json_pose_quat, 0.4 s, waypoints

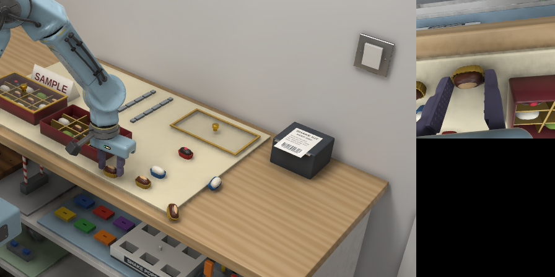R 343 -226 913, 0 0 -100, -11 99 0, 41. Camera -643 -1139 1850, 71 45 -54, 58 -81 8
{"arm": {"position": [0.343, -0.226, 0.913], "rotation": [0.002, 0.057, -0.998, -0.001], "gripper": 0.041}}

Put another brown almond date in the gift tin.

{"arm": {"position": [0.345, -0.216, 0.950], "rotation": [0.001, 0.052, -0.999, -0.011], "gripper": 0.040}}
